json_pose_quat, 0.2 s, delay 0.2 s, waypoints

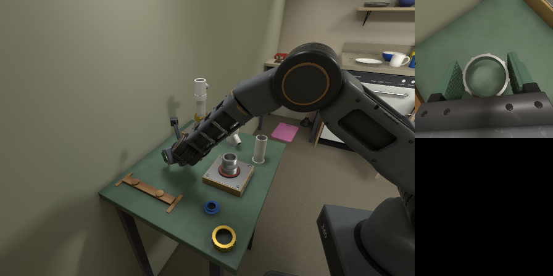R 649 -241 67, 52 -62 -60, -72 -69 9, 66. Camera 404 302 513, 18 -81 -55, -98 -21 -1
{"arm": {"position": [0.649, -0.241, 0.067], "rotation": [0.212, 0.829, -0.333, 0.396], "gripper": 0.066}}

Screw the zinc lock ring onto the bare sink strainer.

{"arm": {"position": [0.626, -0.237, 0.093], "rotation": [0.196, 0.916, -0.049, 0.346], "gripper": 0.063}}
